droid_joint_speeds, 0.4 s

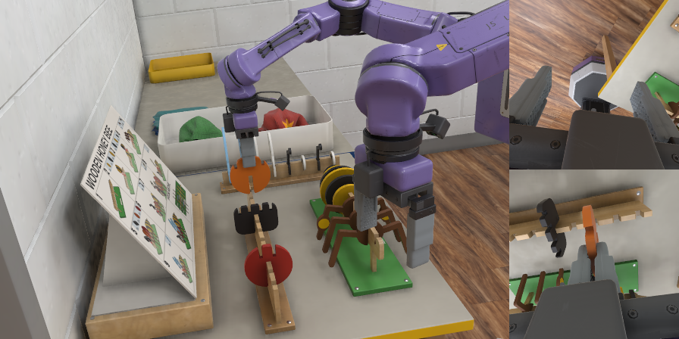R joints 121 58 48 83 -45 -92 63, 552 -410 188, 1 0 -100, -32 -95 0, 8. L joints 137 6 26 72 1 -84 48, 590 140 288, 0 0 -100, 0 -100 0, 94. Torso joints 714. Base. Camera 982 625 688, -36 -83 -42, -90 43 -10

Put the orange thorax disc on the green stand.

[0.32, 0.03, -0.06, 0.66, 0.02, -0.03, 0.59, 1.00, 0.00, 0.00, 0.00, 0.00, 0.00, 0.00, 0.00, 0.00, 0.000, 0.000, 0.000, 0.000]
